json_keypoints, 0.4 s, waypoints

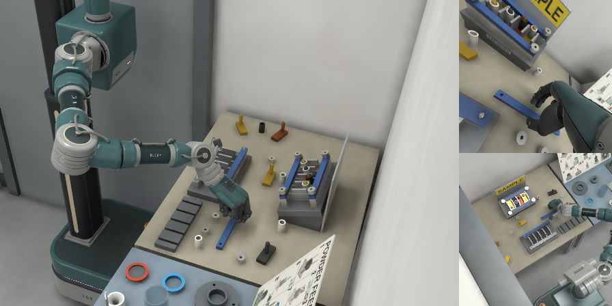R 583 -246 35, 1 0 -100, 100 -1 1, 28, tips 15 25 124, 23 68 125, 7 68 125, -10 41 66, -21 39 60. Base. Camera 909 -1338 1170, -24 74 -63, 94 34 5
{"arm": {"points": [581.7, -245.1, 154.6, 558.7, -245.4, 34.4, 606.5, -245.8, 34.8], "thumb": [14.6, 25.4, 124.3], "index": [23.3, 68.5, 125.1], "middle": [6.6, 67.8, 124.9], "ring": [-9.8, 40.7, 66.3], "little": [-21.5, 38.6, 59.8]}, "base": [0.0, 0.0, 0.000]}

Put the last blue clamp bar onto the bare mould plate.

{"arm": {"points": [581.2, -244.4, 136.4, 558.3, -244.1, 16.3, 605.8, -244.6, 16.6], "thumb": [14.7, 25.0, 124.4], "ring": [-9.9, 40.9, 65.7], "little": [-21.3, 38.6, 59.8]}, "base": [0.0, -0.1, 0.000]}
